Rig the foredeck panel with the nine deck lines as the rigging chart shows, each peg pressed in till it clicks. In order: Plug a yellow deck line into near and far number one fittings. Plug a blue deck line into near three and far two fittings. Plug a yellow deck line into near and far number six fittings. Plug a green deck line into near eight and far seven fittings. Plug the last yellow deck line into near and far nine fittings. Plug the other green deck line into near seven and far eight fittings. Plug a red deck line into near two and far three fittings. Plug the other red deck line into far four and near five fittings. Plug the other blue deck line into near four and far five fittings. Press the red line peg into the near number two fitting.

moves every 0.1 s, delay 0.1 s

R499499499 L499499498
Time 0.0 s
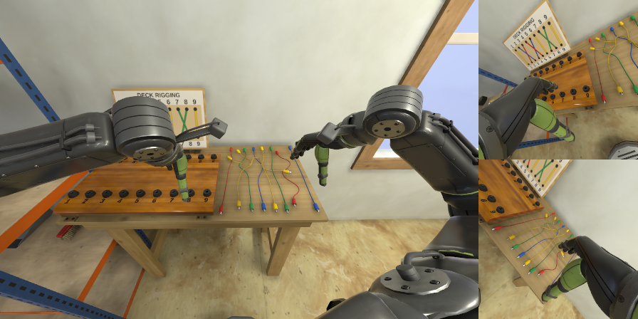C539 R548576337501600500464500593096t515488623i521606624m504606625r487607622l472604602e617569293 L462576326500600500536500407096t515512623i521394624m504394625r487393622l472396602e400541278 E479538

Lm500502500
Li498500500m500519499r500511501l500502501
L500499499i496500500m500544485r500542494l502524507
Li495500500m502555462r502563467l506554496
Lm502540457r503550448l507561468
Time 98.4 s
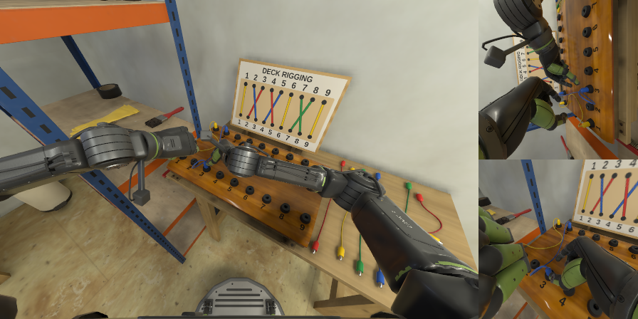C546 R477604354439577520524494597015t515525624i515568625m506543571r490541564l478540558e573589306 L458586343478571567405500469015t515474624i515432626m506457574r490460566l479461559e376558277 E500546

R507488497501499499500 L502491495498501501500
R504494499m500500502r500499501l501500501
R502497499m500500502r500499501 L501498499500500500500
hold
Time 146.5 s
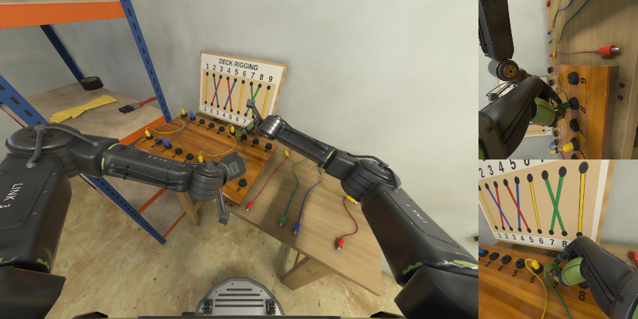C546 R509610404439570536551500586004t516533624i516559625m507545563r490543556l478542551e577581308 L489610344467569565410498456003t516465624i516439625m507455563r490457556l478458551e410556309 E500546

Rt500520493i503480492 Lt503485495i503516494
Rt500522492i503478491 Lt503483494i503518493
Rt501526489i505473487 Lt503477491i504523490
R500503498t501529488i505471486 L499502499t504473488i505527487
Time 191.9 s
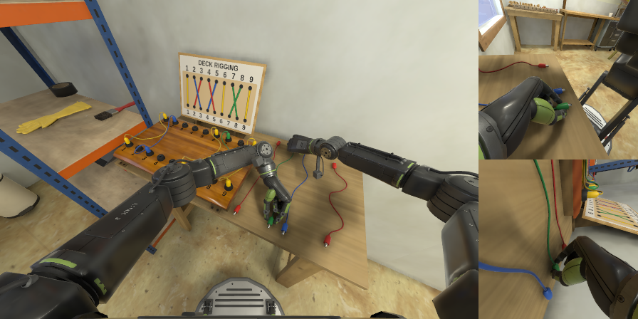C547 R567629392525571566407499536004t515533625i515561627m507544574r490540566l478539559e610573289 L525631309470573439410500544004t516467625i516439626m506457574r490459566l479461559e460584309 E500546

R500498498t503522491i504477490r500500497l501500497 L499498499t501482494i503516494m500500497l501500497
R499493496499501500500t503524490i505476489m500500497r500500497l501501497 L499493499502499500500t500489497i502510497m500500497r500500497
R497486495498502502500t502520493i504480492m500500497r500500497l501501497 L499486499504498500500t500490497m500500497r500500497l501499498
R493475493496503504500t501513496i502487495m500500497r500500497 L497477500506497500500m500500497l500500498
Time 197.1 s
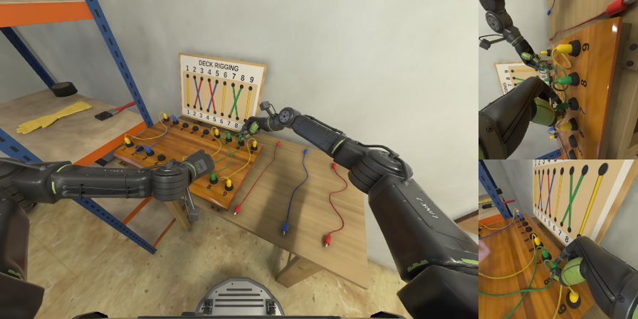C546 R505609393434574487478497598003t517534624i516559626m507545563r489543556l478542551e579574309 L462611347457567560418499442003t516465624i516440625m506455563r490457556l478458551e389564294 E500546

R501503498499500499500t502529487i505471486 L500501499499500500500t503473488i505527488
R502502498 Lt504471487i505529486
R501504498500501499500 L499503499
R501506498500503499500i505470485 L498504498
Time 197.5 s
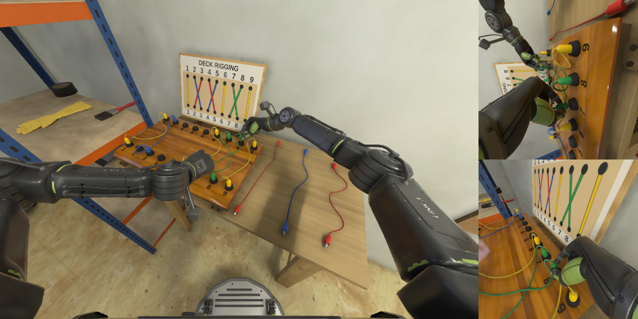C546 R506609393434574487478498598002t517535624i517559626m507545563r489543556l478542551e579574309 L463611347457568560418499442002t515464624i516440625m506455563r490457556l478458551e389564294 E500546

R501507497499506499500e506495499 L498504498
R501508497499510499500 L499505499e501498501
R501508497500511499500 L498505499e499498500
R500507496500510499500 L498504499
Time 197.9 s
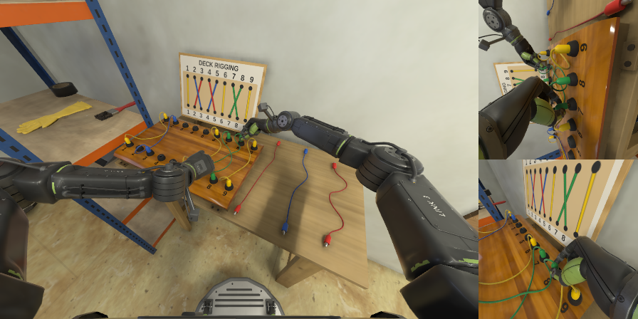C546 R506610394433574495490497599002t518535624i516559626m507545563r489543556l478542551e582572309 L462612347457567560418499443001t515464624i516440625m506455563r490457556l478458551e389564294 E500546

R501507497499507499500
hold
hold
hold
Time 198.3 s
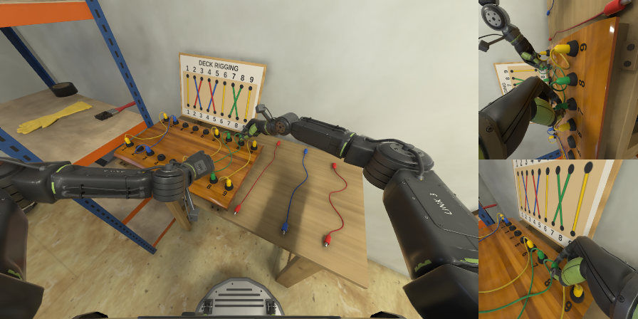C546 R506610394433574500498497600002t518535624i516559626m507545563r489543556l478542551e584568309 L462612347457567560418499443001t515464624i516440625m506455563r490457556l478458551e389563294 E500546

R501507496503500500500t501534483i507465481 L498505498498500501500t506467483i507534481
R501508495506500501500t501535482i507464479 L497506498t507466482i508536480
R502509495505502501500 L496506498t505465481
R501509495503504500500 L496507498
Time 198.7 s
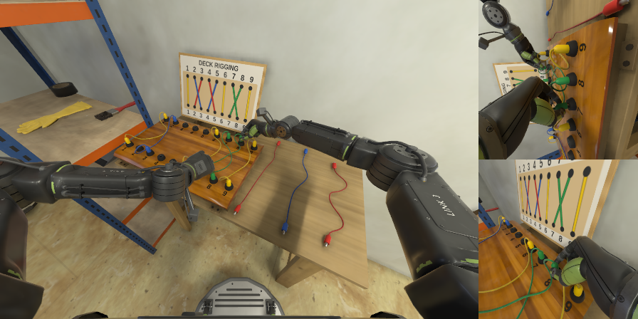C546 R506610393432573505498491600002t518536624i516559625m507545563r489543556l478542551e585569308 L462612347457568560418499443001t515463623i516440625m506455563r490457556l478458551e389563294 E500546

R500512495501505500500i507463479e503502498 L496508498
R499514496500507499500e501506498 L495509498498499501500
R499515496499508498500e500511498 L495509498
R500515496498508498500t503535482e500515497 L495509498
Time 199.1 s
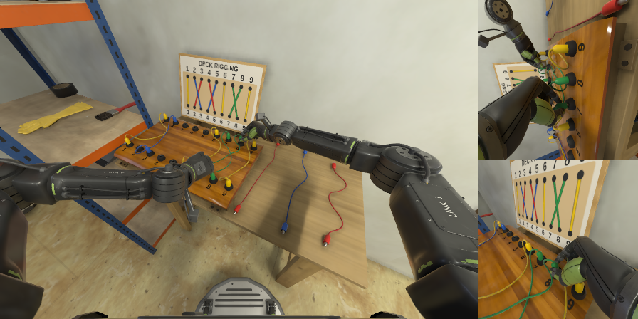C546 R506611393431571514507487599001t518536624i517560626m507545563r489543556l478542551e587570307 L462613347457567560418499443000t514462623i515439625m506455563r490457556l478458551e388564294 E500546

R500514497498506499500e499512498
Re498508499
hold
hold
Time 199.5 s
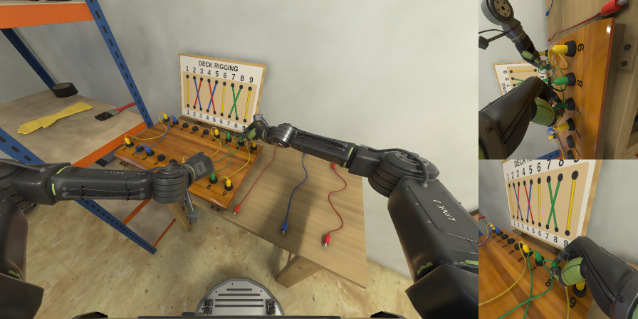C546 R506611393432571518513487598001t518536623i517560626m507545563r489543556l478542551e587573306 L462613347457567560418499443000t514462623i515438625m506455563r490457556l478458551e388564294 E500546

R499514498499500498500 L494509498497499501500
R500515497500500499500
R500515497500500499500 L494509498
R499515497499499499500
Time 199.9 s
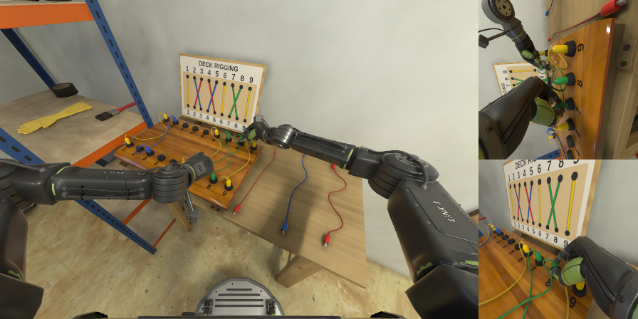C546 R506612393431570520513485598001t519536623i517560626m507545563r489543556l478542551e588574306 L462613347457567560418499443000t514461623i515438625m506455563r490457556l478458551e388564295 E500546

R499516498 L493510498
R499517498498498498500
R499518497
R499515497498498498500 L495508498
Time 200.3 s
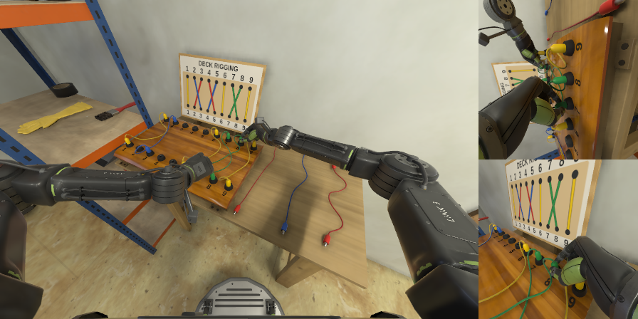C546 R506613393431570518511485598001t520537623i517560626m507545563r489543556l478542551e588574306 L461614346457568560418499443000t515461623i515437625m506455563r490457556l478458551e388564294 E500546

R499515497
hold
R499515497498500498500
hold
R499514497t500527488i505469486 L495507498t504468483
R499507498t499509497i501489497 L497503499t503478490i506530487m500500502r500501502l500501501
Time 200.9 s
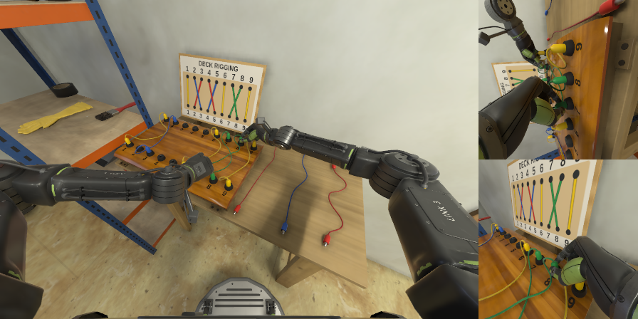C546 R506613393430569518510484598001t520537623i517560626m507545563r489543556l478542551e588573306 L461614347457568560418499443000t515461623i515437625m506455563r490457556l478458551e388564294 E500546

R500499499t500499500i500501500 L500499499t501498498i502511496m500501505r500502506l500501503
R500498499t500497500i500503500 L500498499t499512502i500496500m500503508r500503507l501502507
R500497499t500496500i500505500 L500498498t499513501i500494500m500501509r500501507l501501504
R502491498t498491500i500508499m500498503r500498504l501498503 L500494496499500500500t499513501i500493500
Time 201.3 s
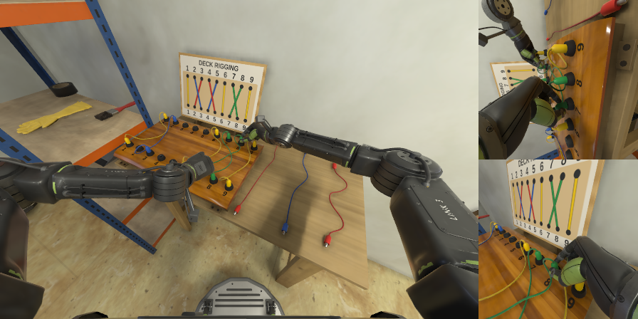C547 R506612392431571516509486599005t520534624i516562626m507545563r489543556l478542551e589572305 L462613346457569558418497442003t516465623i515437625m506457568r490460561l478460554e389564294 E500546

R504484498501499499500t496491500i499505499m500499506l500499503 L502490495t500506500r500500502l500500502
R507474497501499498500t496494501r500498507l500499504 L505484493498501500500t500501500i500499500m500499502r500500502
R509465497502498498500t497499500i499500500m499500506r500500504l500499502e508475500 L508479491497501500500i500501500m500500501
R511459497503497497500t499500500m499500506r500500502l501498504e510469498 L510475489496502500500l500500501
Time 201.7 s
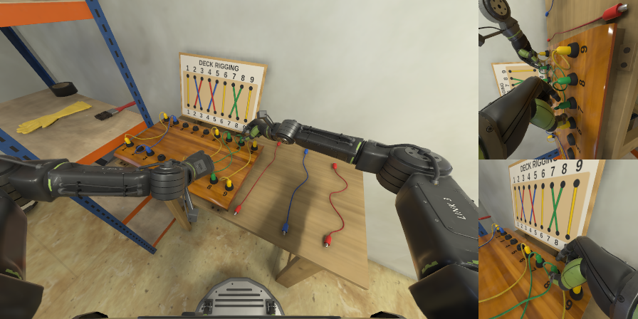C547 R508606392432572516509486599016t516525624i515569625m507544568r490541560l478541554e591568305 L463610344457570557418496443018t515476624i515430625m506456574r490460565l478460558e389562294 E500546

R514458497503496496500i500499500m500500502r500500502l501499504 L512474488495503500500
R514466497505494495500m500500502l501499503 L514476488493503500500
R514478497507492494500m500500502r500500502 L517481489491504499500l501501501
R514491497509490493500r500500502l500500501 L520487490489505499500
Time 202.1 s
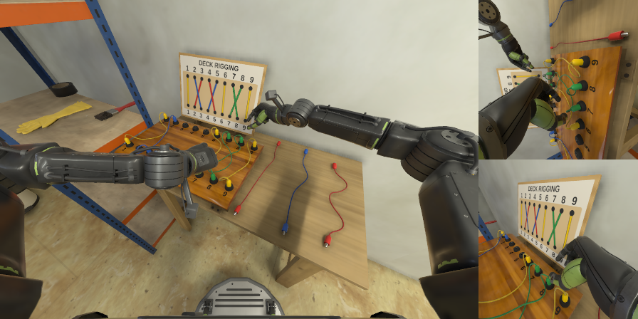C547 R514590391436575516502480598016t515525624i515569625m506544572r490541564l478539559e596556303 L468600339459574553416492447016t515475624i516431625m506457574r490460566l478460559e392555297 E500546

R515498498511489493500 L521491491488506499500
R515503498512488492500 L522493491487507498500e512488508
R515505497512487492500 L522493491487507498500
R515506497512487492500l501500500 L522494491486506499500
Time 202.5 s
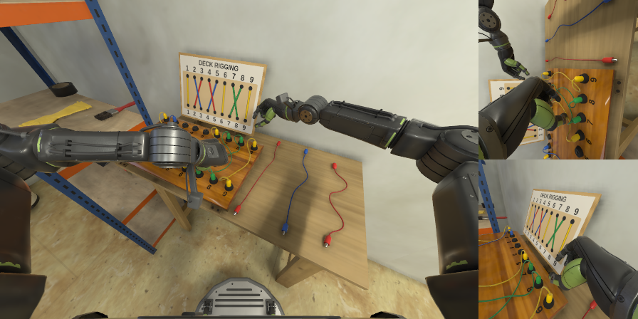C547 R520588390442579518483466593016t515525624i515569625m506544574r490541566l478539559e600554300 L477595335465583543411485456016t515475624i516431625m506457574r490460566l479461560e397549300 E500546

R515505497512487492500 L522493491486506499500
R515506497512487492500 L522494491487507498500
R515505497512487492500 L522494491487507498500
R514505497512487491500 L522494491486507498500
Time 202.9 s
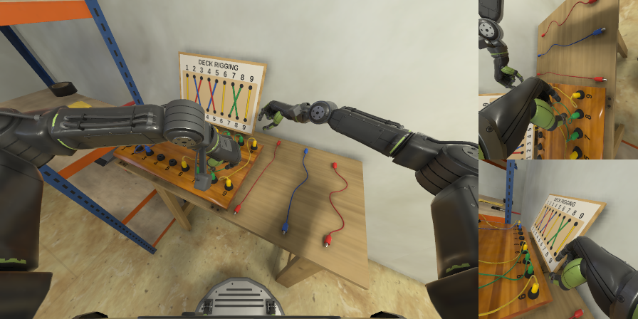C547 R527591389448582521462455581016t515525624i515568625m506544574r490541566l479539560e603563297 L487593331470591528407479469016t515475624i516431625m506457574r490460566l479461560e404546305 E500546

R514506497512488491500 L521496491486507499500
R514507496512489490500 L521499491486507498500
R514507495511490488500 L520502491485507498500
R512507494510492486500 L519505491484508498500
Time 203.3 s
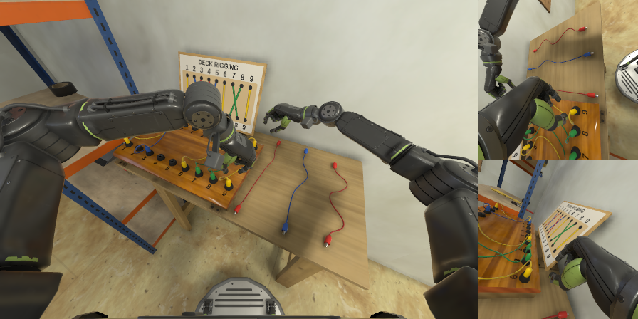C547 R533594388455585527442449564016t515525624i515568625m506544574r490541566l479539560e604570295 L496592327474596511404476484016t515475624i516431625m506457574r490460566l479461560e412547309 E500546

R511507494510494485500 L518508491484508498500
R511508493510495484500 L518511491484508498500
R511508493510495484500 L518512491483508498500
R510508493510495484500e506492496 L518512490483508498500e525516507
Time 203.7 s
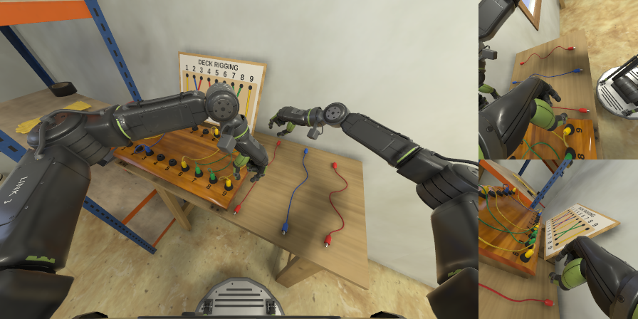C547 R540598387472589536426456550016t515525624i515568625m506544574r490541566l479539560e607570293 L505595322476597491403476502016t515475624i516431625m506457574r490460566l479461560e421553313 E500546

R511508493509495484500 L518512490484508498500
R511508492509495484500 L518512491484509498500
R511510492509495484500 L518513490483509498500
R511509493510495484500 L518513490483508499500
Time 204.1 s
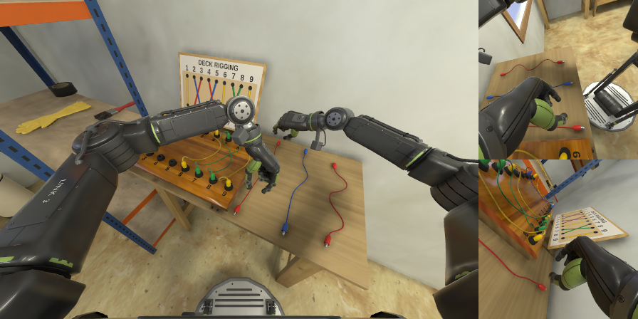C547 R546602384490588547413470539016t515525624i515568625m506544574r490541566l479539560e610567290 L513601318476592469404481520016t515475624i516431625m506457574r490460566l479461560e432561315 E500546

R511510493510495484500 L518514490484508499500
R511515494509495484500 L517518490484508498500
R510521496509494485500 L516523490484508498500e537517496
R509525499508494487500 L513527492486507498500e535513495
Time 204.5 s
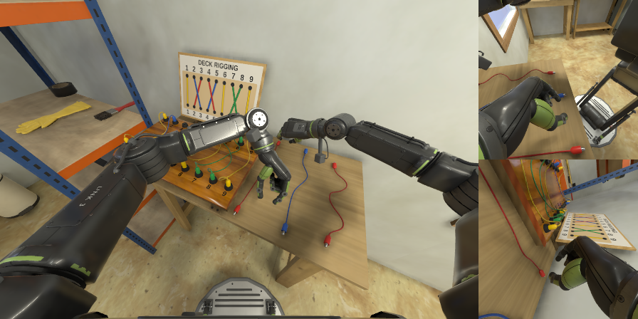C547 R551608382507581559405487529016t515525624i515568625m506544574r490541566l479539560e612567287 L521608313472582450407490536016t515475624i516431625m506457574r490460566l479461560e446571315 E500546

R508526500507494490500 L511526493489506499500e532514492
R506522500504495493500 L507522494492504499500e526515492
R503515500503497495500 L503515496495503499500
R500506500 L500507498
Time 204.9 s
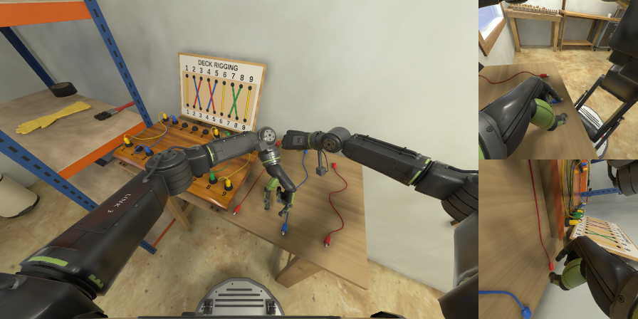C547 R556619383514573567402500520016t515525624i515568625m506544574r490541566l479539560e613570286 L526619310469573439411499545016t515475624i516431625m506457574r490460566l479461560e459577312 E500546

L499502498500500500500
hold
hold
hold
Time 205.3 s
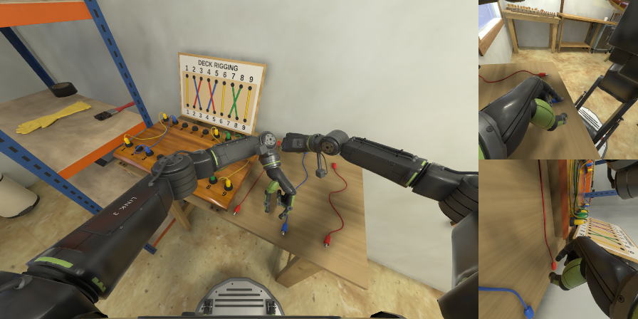C547 R556620383515572568402502520016t515525624i515568625m506544574r490541566l479539560e612571286 L526621309468571438411501546016t515475624i516431625m506457574r490460566l479461560e461578311 E500546

hold
L498499500
R498499499
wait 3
B499497497
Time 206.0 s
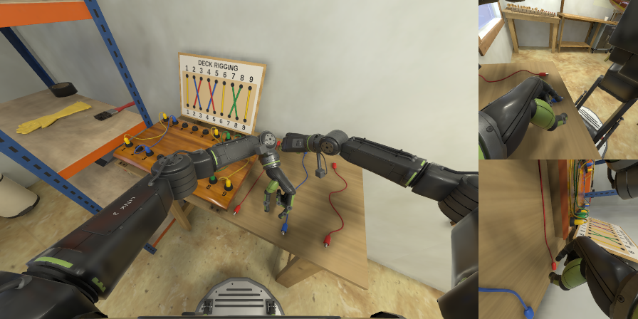C547 R556621383515572568402502520016t515525624i515568625m506544574r490541566l479539560e612571286 L526621310468572438411501546016t515475624i516431625m506457574r490460566l479461560e461578311 E500546

B496486487
B492473473
B489462462
B487458458
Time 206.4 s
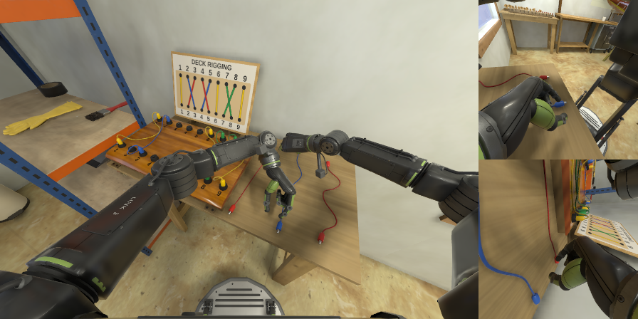C547 R557620383516572568402503520016t515525624i515568625m506544574r490541566l479539560e615570285 L528621309469572438411501546016t515475624i516431625m506457574r490460566l479461560e464578310 E500546

B488459460
B491468468
B495481481
hold
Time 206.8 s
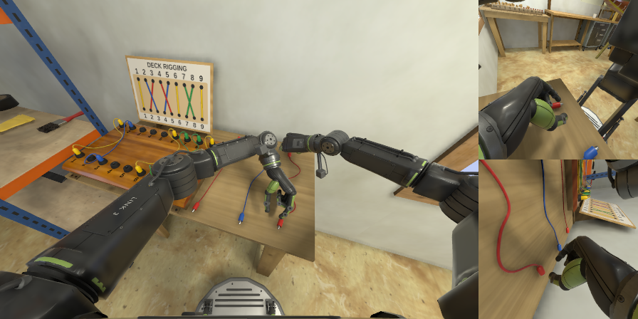C546 R555621383514572568402501520016t515525624i515568625m506544574r490541566l479539560e610571287 L525621310468571438411500546016t515475624i516431625m506457574r490460566l479461560e458578312 E500546

hold
hold
hold
hold
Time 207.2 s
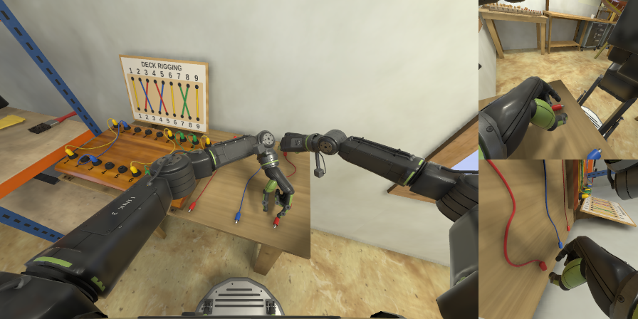C547 R555620384515572568402502519016t515525624i515568625m506544574r490541566l479539560e613571286 L526621310469572438411501546016t515475624i516431625m506457574r490460566l479461560e461578311 E500546

hold
hold
hold
hold
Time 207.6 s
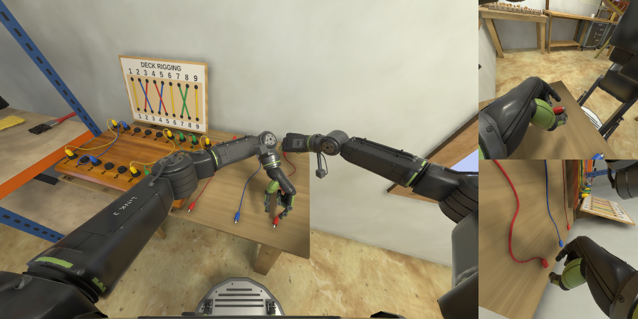C547 R556621383515572568402502520016t515525624i515568625m506544574r490541566l479539560e612571286 L526621310468572438411500546016t515475624i516431625m506457574r490460566l479461560e461578311 E500546

hold
R499502499501501500500 L502503497
R498506500501502501500 L505508497501500500500
R496511501501502501500 L506513496502500500500
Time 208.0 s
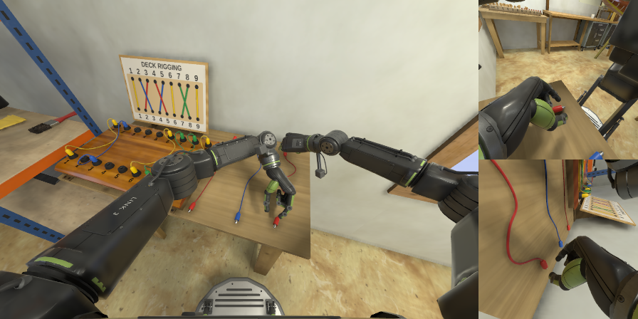C547 R556621384515571568402502520016t515525624i515568625m506544574r490541566l479539560e612571286 L527622310468572438411501546016t515475624i516431625m506457574r490460566l479461560e462579311 E500546

R496512502502502501500 L505516496502499499500
R496514500 L503516497
R497513499 L500514499
R499509499 L499510499
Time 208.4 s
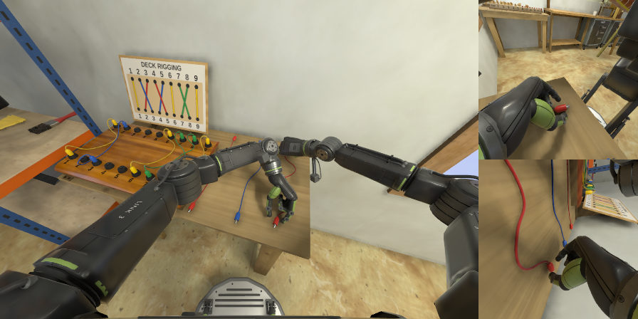C547 R555627385516570569403500523016t515525624i515568625m506544574r490541566l479539560e611574287 L529628309469573439411500545016t515475624i516431625m506457574r490460566l479461560e464582309 E500546

R499505499 L499505499
L499502498
L499501498t499498500i500502500
Rt501504499i501495499 Lt500488498i501511498m500500498r500500498l500499498
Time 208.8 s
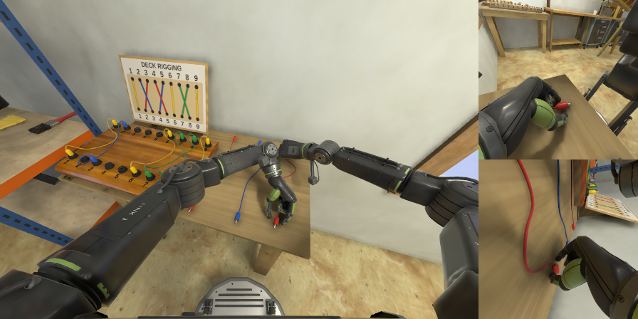C547 R555630385516570569403500523016t515525624i515568625m506544574r490541566l479539560e610576287 L529631309469573439411500545016t516475624i516432625m506457574r490460566l479461560e465583308 E500546

Rt501510498i501490498m500500497r500500497l500500498 Lt500479494i502520494m500500497r500500497l500500497
Rt502516496i502484495l501500497 Lt501477492i503522492m500500497r500500497
R500499498499501500500t502520494i503480493m500500497r500500497 L499499498t500485495i502514495m500500497r500500497l501500497
R501498498499502500500t502514496i502487496m500500497r500500497l501501497 L500498498501500500500t500484495i502515495m500500497r500500497
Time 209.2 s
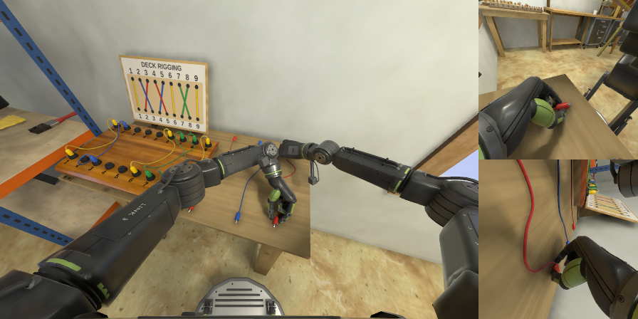C547 R555630385516570569403500523004t515533622i516560623m506544572r490541564l479539558e610576287 L529632309469573439411500545002t517466622i516441623m506457572r490460564l479461557e466583308 E500546

Rt501506499i501494499m500500497 Lt499491498i501509498m500500497r500500497l501499498
Rt501503499i500497499m500500497r500500497l500500498 Lt499493498i501506498m500500497r500500497l500500498
Rm500500497r500501497l500500498 Lt500495499i501504499m500500497l500500498
Rt501507499i501494499m500500497l500500498 Lm500500497r500499497l500500498
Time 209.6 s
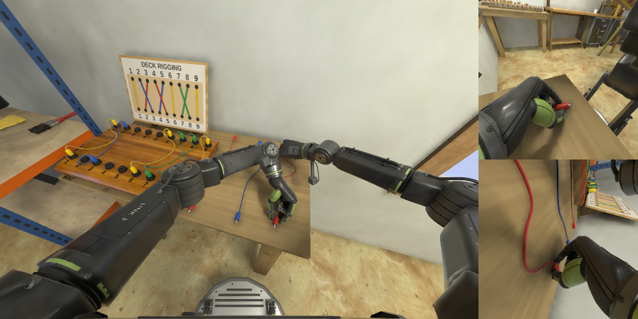C547 R555630384517571568403500524003t515533623i516560624m506544568r490541560l479540555e610576287 L530631309469573440411500545003t516466623i516441624m506456568r490460560l479460554e465583308 E500546

Rm500500497r500501497l500501498 Lt500493498i501507498m500500497l500499498
Rm500500497l500501498 Lt500492498
Rt501508498i501493498m500501498r500501498 Lm500499498r499499499l500499499
R498498498i501492498l500501499 L499498499l500499499
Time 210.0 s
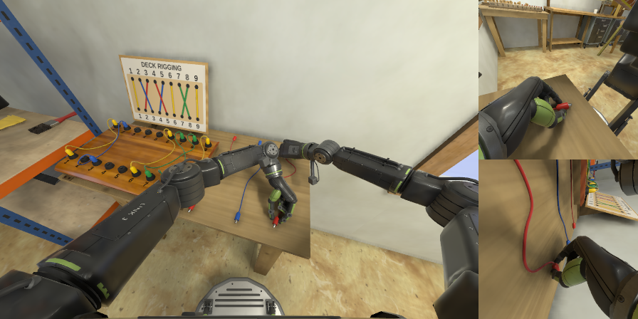C547 R555629384517571568403500524003t515533624i516560624m507544564r490542557l478540552e610576287 L530631309469573440411500545003t517467623i516440624m507456564r490459558l479460552e465583308 E500546

R498493497499501501500m500501499r500501499 L500493499501500500500m500499499r500499499
R497486495498502503500 L499486499503499500500r500499499l500499499
R495476492496504505500 L496477500507497501500
R491468491495506507500 L492469502509495501500e473478513
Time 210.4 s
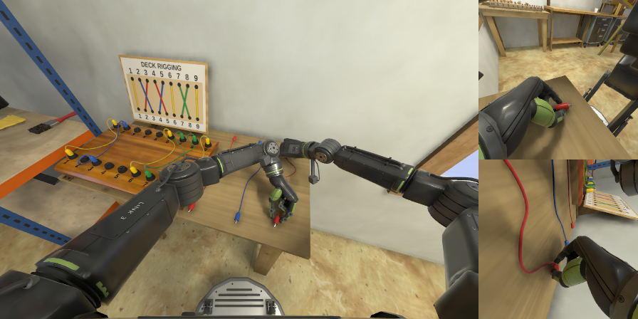C547 R555627383517573567403498526004t515533624i516560625m507545563r490543556l478541551e611575286 L530629309469575441411499545004t516466623i516440624m507455563r490458556l478459551e464582309 E500546

R486462493493508509500t501509497i501491497 L486462505511494500500
R482461497491510511500e497487507 L479459507513494500500t501491498i501509498r500499499
R477462501491511512500 L473460509514493501500t501492498i501508498
R474465504491511513500 L469462511514492501500t501490497i501510497r500499500
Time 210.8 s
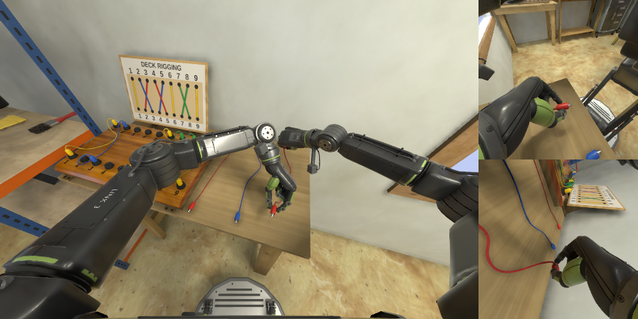C547 R550613381513581557408488537004t515534623i516560625m507545563r490543556l478541551e612570287 L525614312473583452407491537004t516466623i516440624m507455563r490458556l478458551e449570315 E500546

R474466506490510513500 L467463511514493500500t502488496i502513495
R474466506490510513500 L466463511514493500500t502485495i502515494
R474466506491511513500 L466464511515493501500t502483494i503517493e464469494
R474467506491511512500 L466464511515493501500t502481493i503518493e466467491
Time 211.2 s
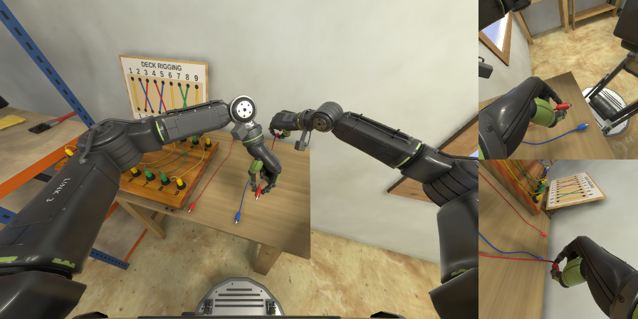C547 R539599383504590544418478553004t515534623i516560625m507545563r490543556l478541551e606567294 L512598318477592468404484523003t517466624i516441624m507455563r490457556l478458550e430558315 E500546

R474471506491511512500 L466468511514493501500t502480492i504519492
R473476506491511513500e479492516 L464474512514493501500t502479492i504520492
R472482507491510513500e479491515 L462482513515492501500
R470489508491510513500e477495515 L460490513516492501500
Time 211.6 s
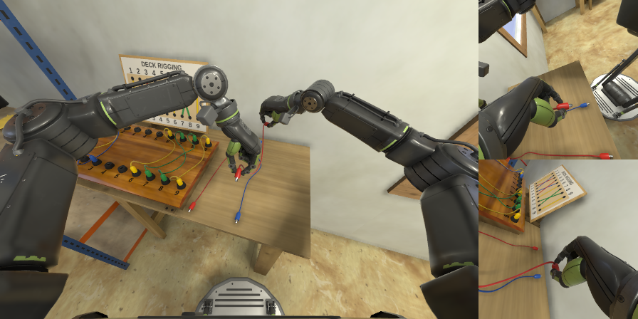C547 R527587385492595531434472569004t515534623i516560625m507545563r490543556l478541551e598563301 L497585324479597487402480508002t516465623i519441625m507455563r490457556l478458550e415546310 E500546

R469496508491511513500e475503514 L458498512516492501500
R469498508491511513500e474505513 L458501513516492501500t506479492i499521491
R469501507490510513500e474504512 L458503513516493502500t506483494i498518493
R469502507490510512500 L458505513516493502500t507480492i498520491
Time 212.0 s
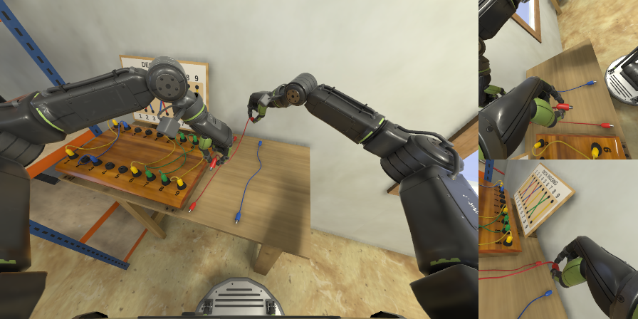C547 R514585389477595520451471582004t515534623i516560625m507545563r490543556l478541551e589563307 L480584331478597508403479491002t514465623i521442625m507455563r490457556l478458550e398544300 E500546

R469500508491511512500 L458503513516492501500t506482493i498518492
R469500508491511513500 L458504513516492501500t504480492i503519492
R470501507491511513500 L459504513517492501500t501487496i502512496
R470502507491511513500 L459504513517492501500t499492498i501507498
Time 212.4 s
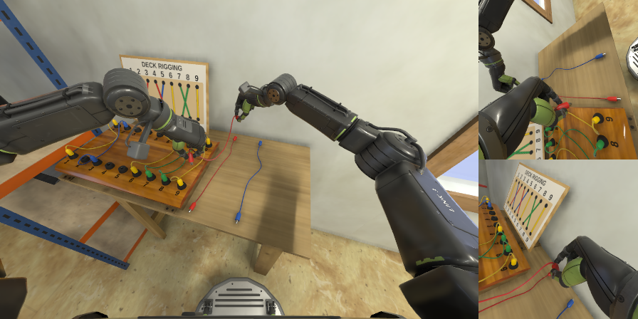C547 R500585393461591511470476592004t515534623i516560625m507545563r490543556l478541551e577564311 L461586338474592528405481475002t520465624i516441625m507455563r490457556l478458550e384547288 E500546

R470502507491511513500 L459505513516492501500
R470504507491511513500 L460507513516492501500i501508497
R471507507491511513500e470504504 L461509513516492501500
R472510506491510513500e470505503 L461511512516492501500
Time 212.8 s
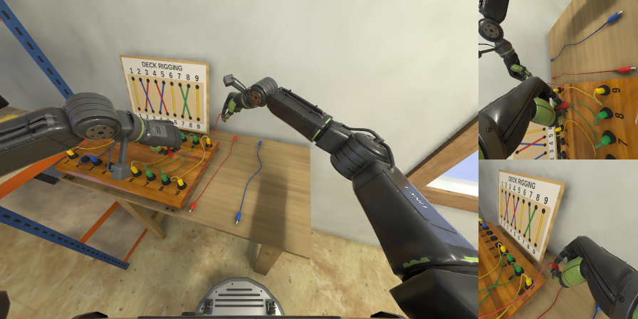C547 R486586397445583507490485598004t515534623i516560625m507545563r490543556l478541551e565567314 L443588345469583547409489459003t519466624i516440625m507455563r490457556l478458550e374552273 E500546

R475510506492509511500e472505500 L465512510514493501500
R479510504493508509500 L472510508512495501500
R485507503495506507500 L480508506509496501500
R491504501497504505500 L488505504506497501500
